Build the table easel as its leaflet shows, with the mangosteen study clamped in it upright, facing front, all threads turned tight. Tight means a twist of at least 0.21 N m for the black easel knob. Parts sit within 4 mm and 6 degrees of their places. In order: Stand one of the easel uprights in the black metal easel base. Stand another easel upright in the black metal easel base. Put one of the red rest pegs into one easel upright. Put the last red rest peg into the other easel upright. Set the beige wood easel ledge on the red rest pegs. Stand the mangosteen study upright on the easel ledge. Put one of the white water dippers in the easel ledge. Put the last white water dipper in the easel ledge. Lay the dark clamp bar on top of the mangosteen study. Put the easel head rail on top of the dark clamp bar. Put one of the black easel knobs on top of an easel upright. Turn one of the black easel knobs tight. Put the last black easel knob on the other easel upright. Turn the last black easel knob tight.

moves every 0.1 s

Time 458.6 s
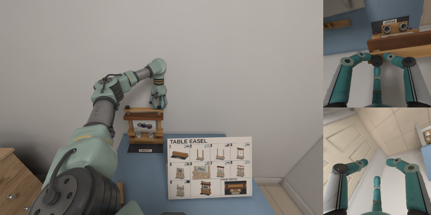C531 R653574229547587512459510591051t500467646i529516647m471517646e621538153 L495594411500600502411501455034t500525647i521488646m479487646e448546359 E548531

L500498498500433499500
L500498499500433498500
L499499499500433499500
L499498499500433499500
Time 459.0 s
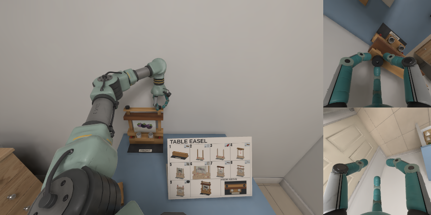C531 R653574229547587512459510591051t500467646i529516647m471517646e621538153 L495594411500600501470501405034t500525647i521488646m479487646e447543359 E548531

L499498499500433499500
L500498498500444499500
L499498498500465499500
hold
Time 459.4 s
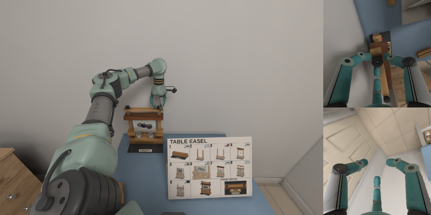C531 R653574229547587512459510591051t500467646i529516647m471517646e621538153 L495594411500600501535501406034t500525647i521488646m479487646e448541358 E548531

L499499499
Lt500494500i496502500m504502500
hold
Lt500494499i496502500m504502500
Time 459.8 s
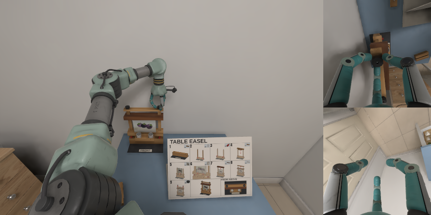C531 R653574229547587512459510591051t500467646i529516647m471517646e621538153 L495594411500600501538501408028t500521647i519489646m481489646e447541358 E548531

Lt500500499i496502500m504502500
Li500501500m504503500
Lt500498499i498501499m502501499
Lt500493498i494503497m506503497
Lt500492498i492504496m507504496
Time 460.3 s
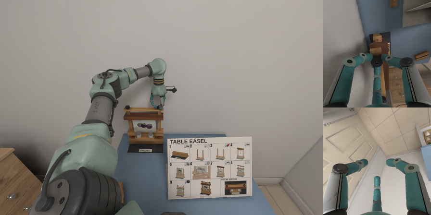C531 R653574229547587512459510591051t500467646i529516647m471517646e621538153 L495594411500600501538501408023t500519646i517490646m483490646e447541358 E548531

L500498499500509500500
L500498499500525500500
L499498498500540501500
L499498498501548501500i493505497m508503497e502504501
